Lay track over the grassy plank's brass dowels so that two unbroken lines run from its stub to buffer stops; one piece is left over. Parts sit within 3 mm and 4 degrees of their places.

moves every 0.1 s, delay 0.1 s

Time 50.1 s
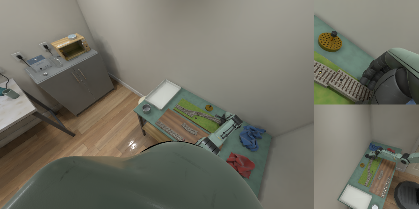C556 R638723358500600500565500576034t520526649i531579650m508580650r487552567e556642282

R500501499
R501501498500499500500
R501502498
R501502499499499500500
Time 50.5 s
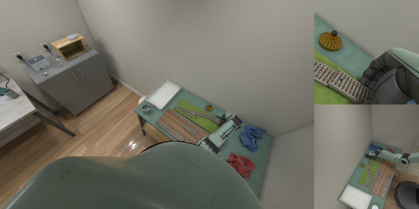C556 R638723358500600500564500577034t520526649i531579650m508580650r487552567e556642282

R500503499499499499500
R499503500
R498502501
R499501501
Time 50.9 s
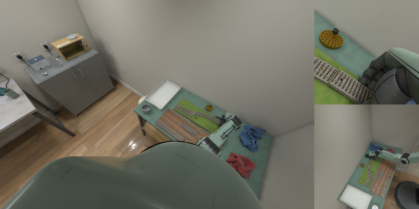C556 R638724357501600499563500577034t520526649i531579650m508579650r487552567e556642282

R500502500501500501500
R501502500
R501502499501500501500
R500501500
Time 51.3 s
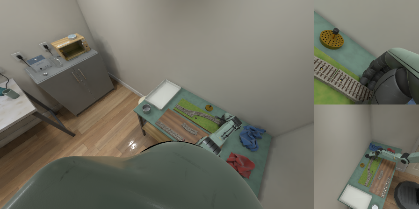C556 R638725358500600500563500577034t520526649i531579650m508579650r487552567e557641282

hold
hold
hold
R500501500
R499503500t500509498m500497499
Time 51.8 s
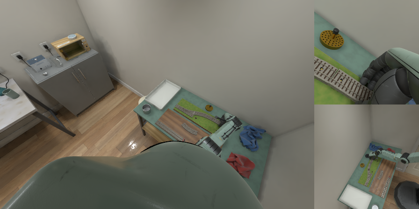C556 R638725358499600501563500577034t520526649i531579650m508579650r487552567e557641282

R499503500
hold
hold
hold
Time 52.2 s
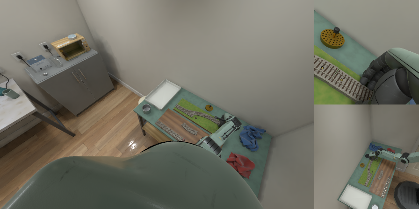C556 R638726358499600501563500577034t520526649i531579650m508580650r487552567e557641283

Rt500505499i499497499m500498499
Rt500499500i500499500m500499500
R500499500i500501500m500501500
R500498500
R499496500t500499500i500501500m500501500
R499494500i500501500m500502500
R500491500t500496500i500506500m500506500r500499502
